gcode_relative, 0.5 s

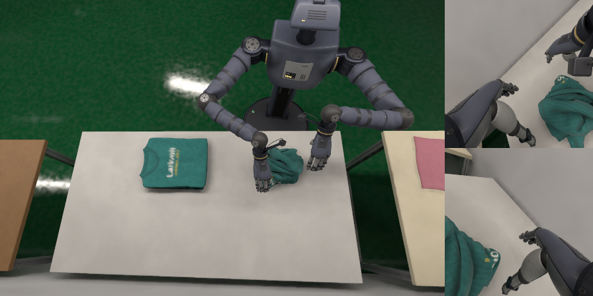R 624 -75 941, 11 -1 -99, 92 38 9, 96, tips 15 -12 123, 21 106 124, 4 106 125, -13 107 122, -28 104 102. L 515 107 1051, 0 0 -100, -100 0 0, 96, tips 15 12 123, 21 -106 124, 4 -106 125, -13 -107 122, -28 -104 102. Base. Camera 909 -145 2107, -32 -12 -94, -19 98 -6

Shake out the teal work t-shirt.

T1 G91 G1 X-10.8 Y-6.5 Z-7.1 A0.9 B5.2 C-6.2 S96.0
